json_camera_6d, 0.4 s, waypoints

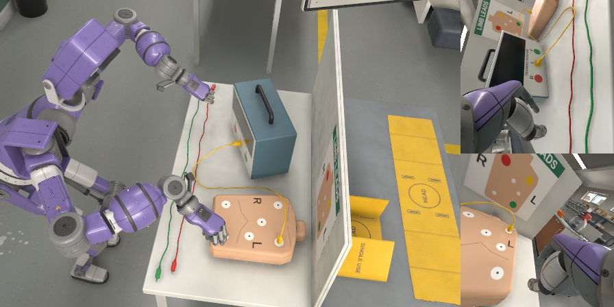R -45 253 1359, 10 74 67, 87 26 -41, 16, tips 15 25 124, 15 69 126, 6 43 74, -10 40 66. L -91 -218 1824, 38 18 91, -74 -52 42, 16, tips 15 -25 124, 15 -69 125, 7 -43 74, -10 -40 66. Base. Camera 1353, 5 -64 -77
{"right": {"position": [-0.045, 0.253, 1.359], "rotation": [0.480, -0.621, 0.620, 0.872, 0.260, -0.415], "gripper": 0.016, "thumb": [0.015, 0.025, 0.124], "index": [0.015, 0.069, 0.126], "middle": [0.006, 0.043, 0.074], "ring": [-0.010, 0.040, 0.066]}, "left": {"position": [-0.091, -0.218, 1.824], "rotation": [-0.548, 0.834, 0.068, -0.744, -0.523, 0.415], "gripper": 0.016, "thumb": [0.015, -0.025, 0.124], "index": [0.015, -0.069, 0.125], "middle": [0.007, -0.043, 0.074], "ring": [-0.010, -0.040, 0.066]}, "base": [0.000, 0.000, 0.000]}

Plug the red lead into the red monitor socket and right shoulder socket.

{"right": {"position": [-0.124, 0.287, 1.385], "rotation": [0.239, -0.372, 0.897, 0.968, 0.161, -0.192], "gripper": 0.016, "thumb": [0.015, 0.025, 0.124], "index": [0.015, 0.069, 0.125], "middle": [0.006, 0.043, 0.074], "ring": [-0.010, 0.041, 0.065]}, "left": {"position": [-0.082, -0.278, 1.905], "rotation": [-0.357, 0.934, 0.002, -0.906, -0.347, 0.242], "gripper": 0.016, "thumb": [0.015, -0.025, 0.124], "index": [0.015, -0.069, 0.125], "middle": [0.007, -0.043, 0.074], "ring": [-0.010, -0.041, 0.065]}, "base": [0.000, 0.000, 0.000]}
